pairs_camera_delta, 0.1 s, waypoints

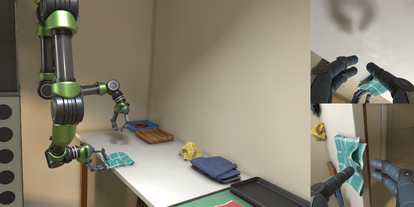R -252 286 1350, 66 50 57, -52 84 -14, 28, tips 0 -23 145, 12 23 146, -12 23 146. L -202 140 1576, -12 99 3, 95 12 -30, 15, tips 0 16 145, 12 -16 147, -12 -15 147. Base. Camera 1376, 6 -98 -20

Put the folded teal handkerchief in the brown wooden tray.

R: position x=+8 y=-1 z=+6 rotation rx=+1.6 ry=+0.6 rz=-2.2 grip=-1 thumb thumb_x=+0 thumb_y=-1 thumb_z=+1 index index_x=+0 index_y=+0 index_z=+1 middle middle_x=+0 middle_y=+0 middle_z=+1 | L: position x=+1 y=+1 z=+0 rotation rx=+0.2 ry=+0.4 rz=-0.2 grip=+1 thumb thumb_x=+0 thumb_y=+0 thumb_z=+0 index index_x=+0 index_y=+0 index_z=+0 middle middle_x=+0 middle_y=-1 middle_z=+0 | base forward=+0 left=+0 turn_left=+0.0
